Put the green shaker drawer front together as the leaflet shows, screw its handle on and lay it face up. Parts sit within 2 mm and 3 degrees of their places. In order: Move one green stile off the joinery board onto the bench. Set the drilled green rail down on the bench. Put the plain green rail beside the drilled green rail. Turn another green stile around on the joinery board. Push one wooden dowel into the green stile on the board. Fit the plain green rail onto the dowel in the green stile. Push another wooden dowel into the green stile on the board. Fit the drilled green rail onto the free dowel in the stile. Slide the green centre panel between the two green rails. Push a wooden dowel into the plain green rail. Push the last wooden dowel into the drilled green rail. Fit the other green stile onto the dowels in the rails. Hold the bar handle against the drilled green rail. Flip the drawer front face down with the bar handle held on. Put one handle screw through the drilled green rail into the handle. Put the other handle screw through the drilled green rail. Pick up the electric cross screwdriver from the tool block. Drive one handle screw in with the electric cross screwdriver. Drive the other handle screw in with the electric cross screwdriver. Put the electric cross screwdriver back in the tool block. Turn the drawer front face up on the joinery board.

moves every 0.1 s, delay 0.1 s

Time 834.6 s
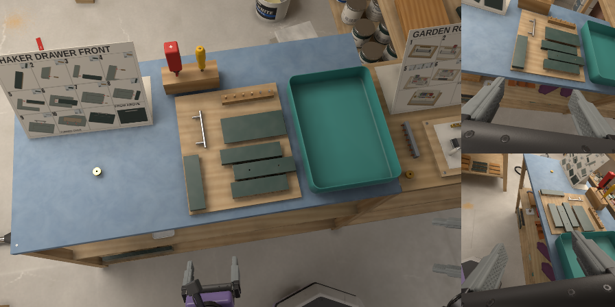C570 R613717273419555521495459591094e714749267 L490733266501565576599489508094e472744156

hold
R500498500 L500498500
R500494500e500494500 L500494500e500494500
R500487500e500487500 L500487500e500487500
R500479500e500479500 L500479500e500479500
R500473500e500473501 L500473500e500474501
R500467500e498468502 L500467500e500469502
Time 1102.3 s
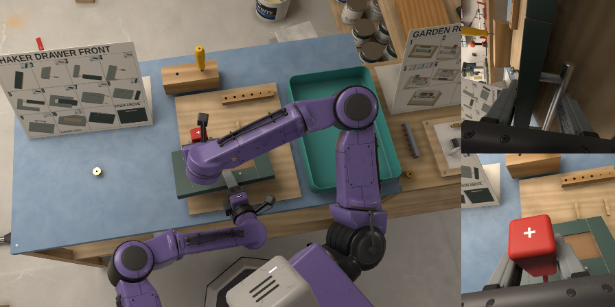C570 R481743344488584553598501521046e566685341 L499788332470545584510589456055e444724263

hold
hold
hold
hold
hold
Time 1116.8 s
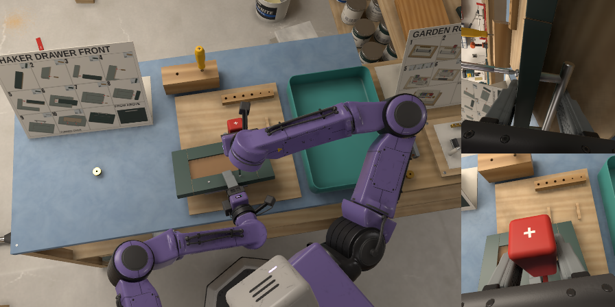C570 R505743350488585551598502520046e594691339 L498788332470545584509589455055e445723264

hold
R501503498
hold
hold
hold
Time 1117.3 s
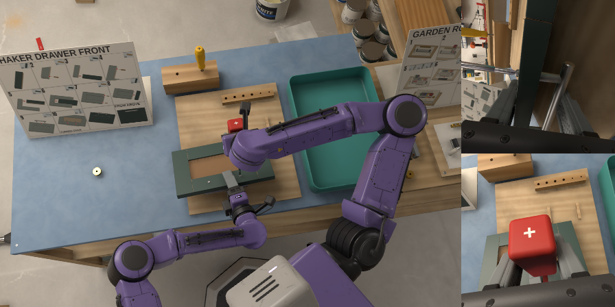C570 R505743350488585551598502520046e594691339 L498788332470545584509589456055e445723264

R501503498
hold
hold
R501504497
hold
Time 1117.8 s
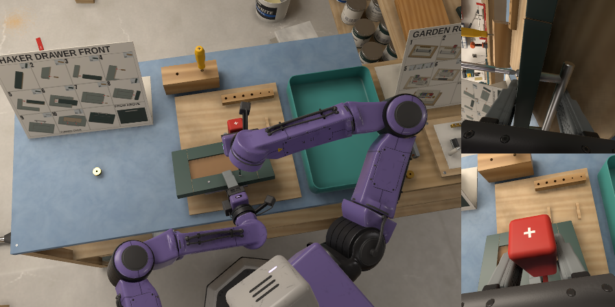C570 R505744350488585551598502520046e594691339 L498788332470545584509589455055e445723264

hold
hold
hold
hold
hold
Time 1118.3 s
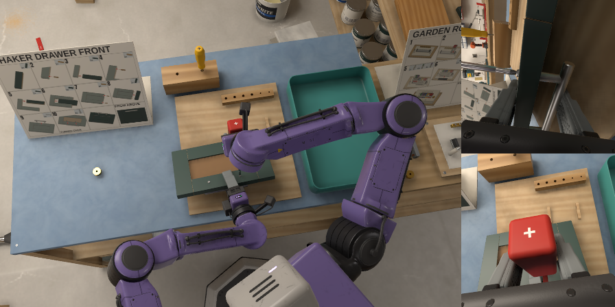C570 R505744350488585551598502520046e594691339 L498788332470545584509589456055e445723264

hold
hold
hold
hold
R501504498
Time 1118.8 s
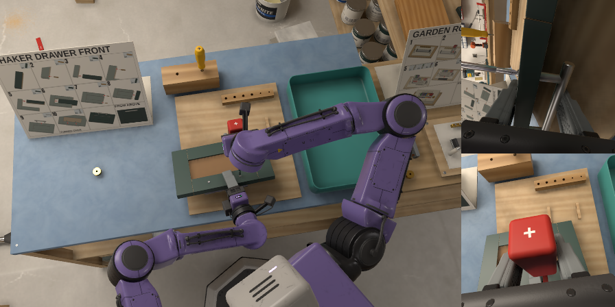C570 R505744350488585551598502520046e594691339 L498788332470545584509589456055e445723264

hold
hold
hold
hold
hold
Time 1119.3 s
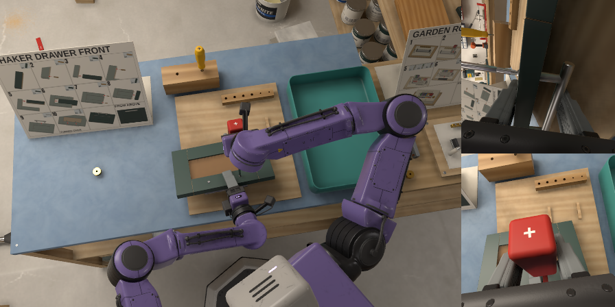C570 R505744350488585551598502520046e594692339 L498788332470545584509589456055e445723264

hold
hold
R502504497
hold
hold
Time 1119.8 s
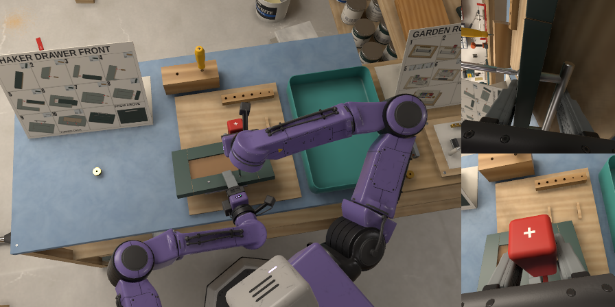C570 R505744350487585551598502520046e594692339 L498788332470545584509589456055e445723264

hold
hold
hold
hold
hold
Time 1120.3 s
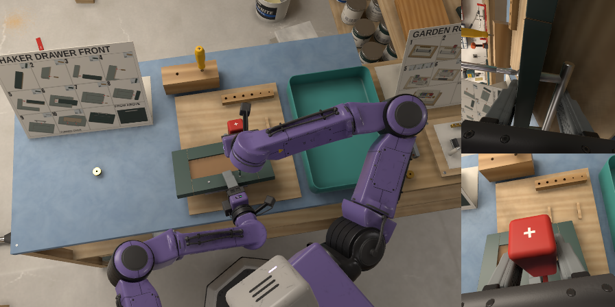C570 R505744350487585551598502520046e594692339 L498788332470545584509589456055e444723264

hold
R501503498
R501499500 L501497501
R501493502 L501498500
R500487505
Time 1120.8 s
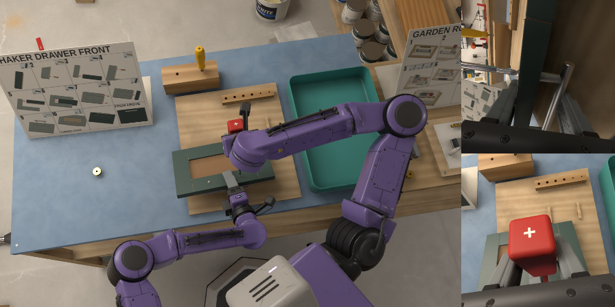C570 R505744350488585551598502520046e594691339 L499788332470545584509589456055e445723264

R499481507 L500499499
R497473511
R493467518502500501500
R482471532504501501500
R472481546507501501500
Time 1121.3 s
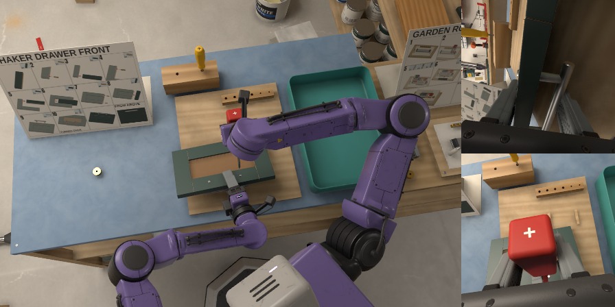C570 R503734356488585552598502519046e593688338 L499788332470545584509589456055e445723264

R462492557509501501500
R457497562511501502500
R455499564511501502500e458504510
R455499564512501502500
R455500564511501502500
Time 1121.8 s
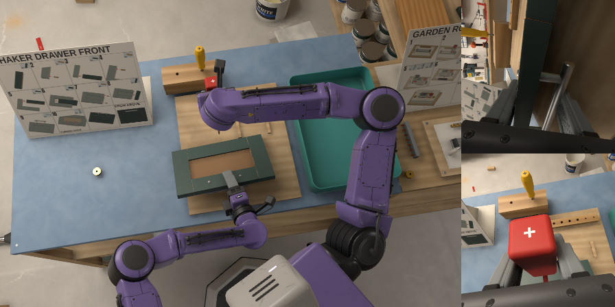C570 R487732382489577562598501517046e577687342 L499788332469545584509589456055e445723264

R455500564512500502500
R455499564512500503500
R455499564512500502500
R455499564512501502500
R456500562511501502500
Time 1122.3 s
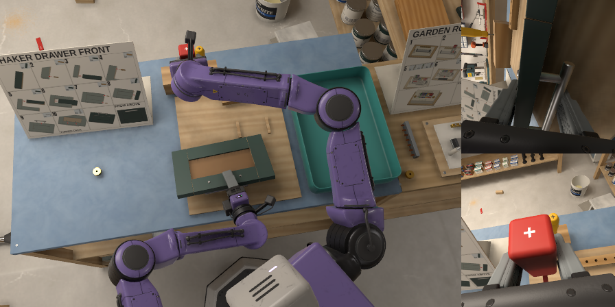C570 R470732406488568572599500516046e560691343 L499788332469544584509589456055e445723264

R461503553510501502500
R469508542509500502500
R481515525
R491520512
R498516503
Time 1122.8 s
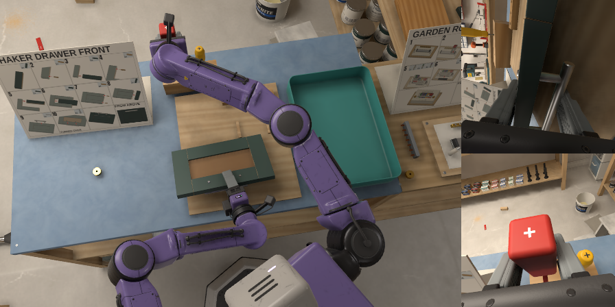C570 R457736426488559580599500515046e536701338 L498788332469544584509589456055e445723264

R500510500
R500506499
R500508499
R500510498
R500511499
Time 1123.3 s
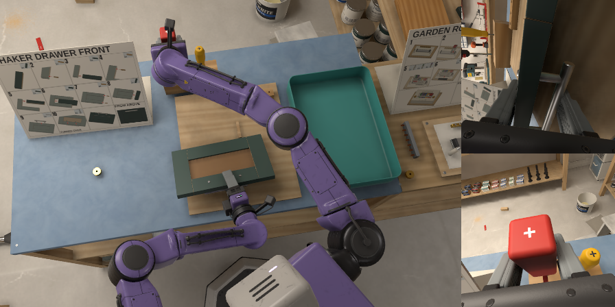C570 R456742426487559580599500515046e535705338 L499788332469544584509589456055e445723264

R500511499
R500511499
hold
hold
hold
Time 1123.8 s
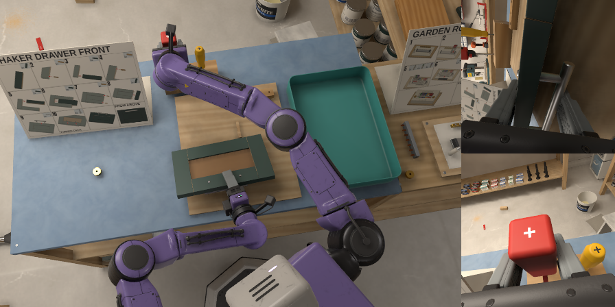C570 R456746426487559580599500515046e534707338 L499788332469544584509589456055e445723264

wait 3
R501497498
hold
hold
R501498498
hold
hold
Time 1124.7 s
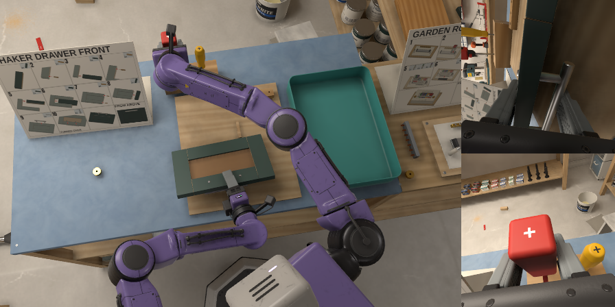C570 R456746426487558580599501515046e535706338 L499788332469544584509589456055e445723264

hold
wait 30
R501499498
R501505498
R501513498
R500519499
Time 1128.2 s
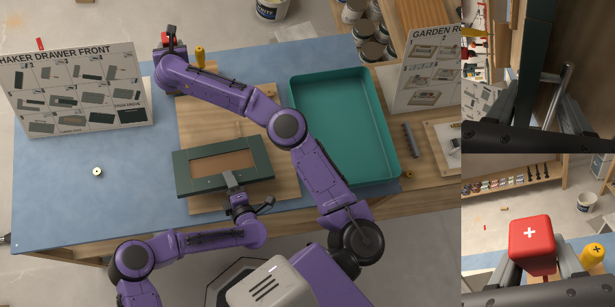C570 R456747426487558580599501515046e535707338 L499788332469544584509589456055e445723264

R500521499
R500520499
R501519498
R501515498
R501512498500500500516
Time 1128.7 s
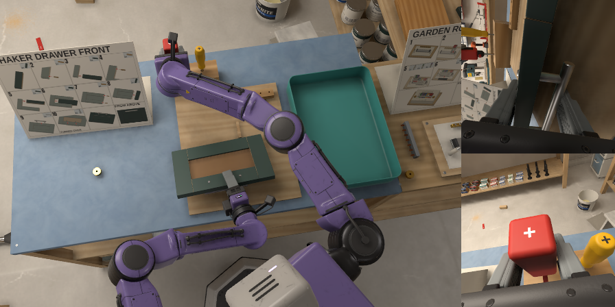C570 R456756426487558580599501515046e534712338 L499788332469544584509589456055e445723264

R501507498
hold
hold
hold
hold
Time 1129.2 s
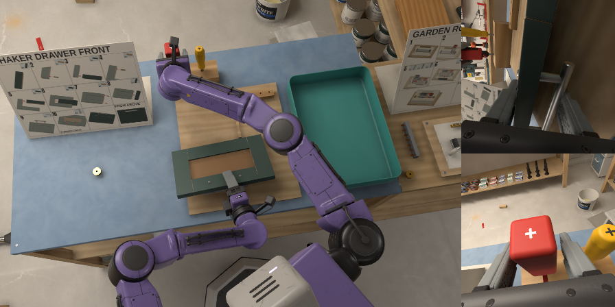C570 R457758426487558580599501515062e534712338 L499788332469544584509589456055e445723264

R500497497 L500497500499500500500
R502487483 L499489504492499498500
R506475467 L498479509484499496500
R513467457500499500500 L497471514477499494500
R521467457499497500500 L497468516474499493500
R539475471498492499500 L496468519473499493500
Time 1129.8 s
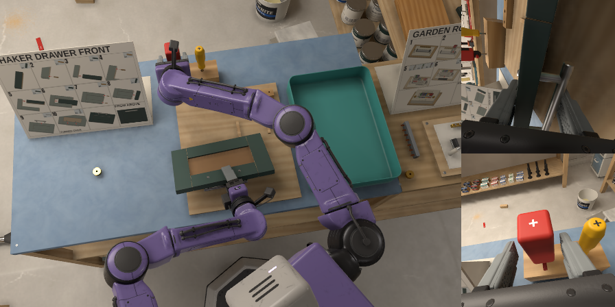C570 R458752418487558580599501516062e541705341 L498783334470558576512581443055e442721263

R557483486497486498500 L495467521472499492500
R573490498497481498500 L490464518472497492500
R579492502497479498500 L486460512473495491500
R581493503496478499500 L480457505475491490500
R579492501497478499500 L478456500478486488500
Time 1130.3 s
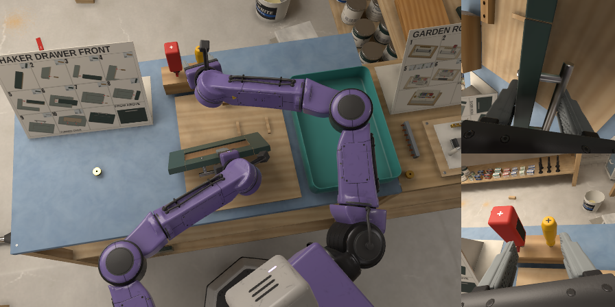C570 R480745411473560575594499534062e574698345 L495770342477587544522549415055e443714264

R578493498496479498500 L476461497482477487500
R577494494497481498496 L478468497485468486500
R575497488496483497500 L482477499489460486500
R573499482495484496496 L485483501492456487500e510500504
R570500475495486495500 L490488502495454488500
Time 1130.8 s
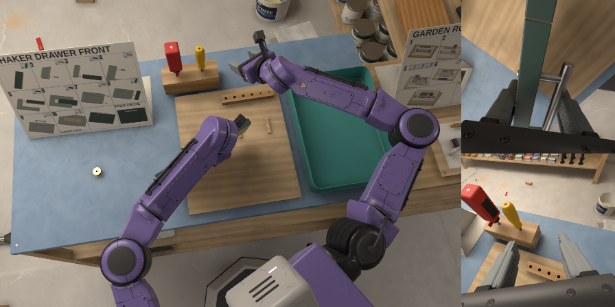C570 R515743409454565560579499561054e614708330 L485755342489599509563514424055e448706265

R569500469495488495497 L493491503498453490500
R568501466495489494500e540529454 L496494505500452491500
R568502465494489494496e534526453 L497495506501452492500
R568503466494489494500e528524453 L497496506502452492500
R568502466494489494496 L497497506502452492500
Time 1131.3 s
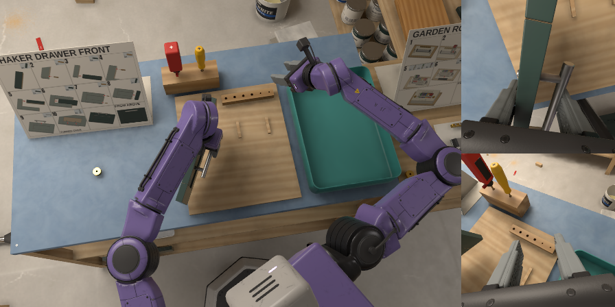C570 R540743398450572549569498573047e628719315 L483753344500600502597501476055e450709266

R566502466494489494500 L496497505502451492500
R562502465494489494497 L495497504502451492500
R551503467494489494500 L494496503502451492500
R536503469494489495500 L493497503502452492500
R518504472494489496500 L495498502502452491500e490520495
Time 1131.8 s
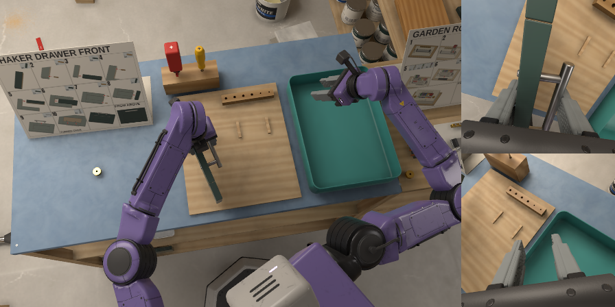C570 R568744383450579534556500583040e637727295 L481752346509599509585487551055e445715265

R504505474494489497500 L495499502503452491500
R492506475494489498500 L500501501505453491500
R484506476494489498500 L504502501508455491500
R478506476494489499500 L511505500511457491500
R473505477495489499500 L516508500514460491500
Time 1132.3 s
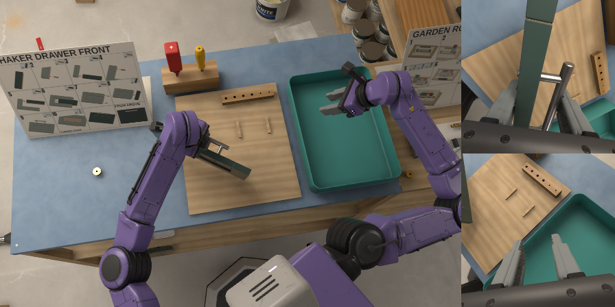C570 R568747374449583521544504590040e637727293 L480753348511597522537475590055e442724262

R471506478495489500500 L520513499516466492500
R469506478495489500500 L523518498518472493500
R469506478494489500500e496493515 L526523497520481495500
R469505477495489500497e496491516 L527525495521487498500e509547480
R470505478495489500500 L523524492521493500500e506543477
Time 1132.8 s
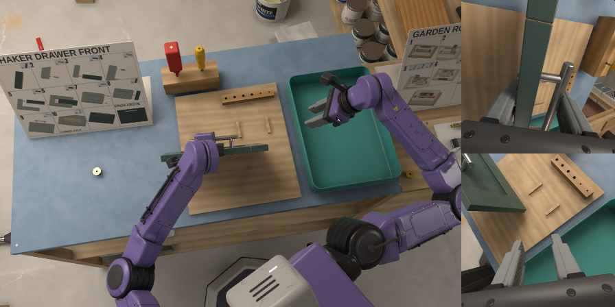C570 R557749365447585506529511595040e636725298 L488759348504587549488452587055e441741256

R470505478495490500500 L517520488519497501500e501538475
R469505478495489500500 L511517484519499502500e495533471
R469506477495489500500 L507516481519500503500e493532468
R469505478495489500500 L505518478521500504500
R470506478494490500500 L505521477523501504500
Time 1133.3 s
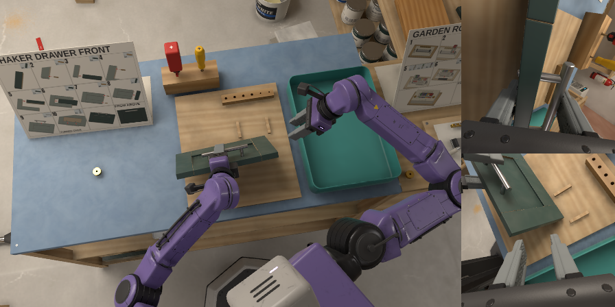C570 R543752355448585490512519597037e633721307 L495769342498567574485426566055e441760243

R470506479494490499500 L505523477524501505500
R470506478494489499500 L505524478524501504500
R470505479495489500500 L504524480524500504500
R470505479495489500500 L505523482522500504500
R470505479495490500500 L504516487515501502500
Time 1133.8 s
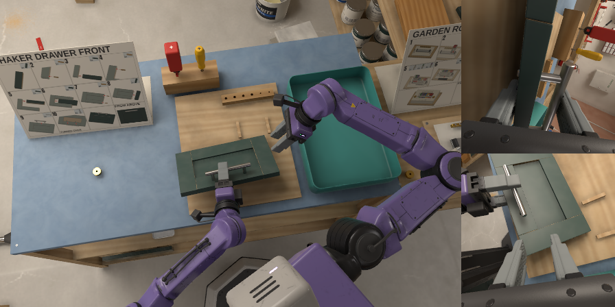C570 R531754347451584477499526597037e628718315 L496777334494540591490409540055e440771227

R470506478495490500500 L503508492508501501500
R470506478495489500500
R472505480495490500500
R480503486496493500500
hold
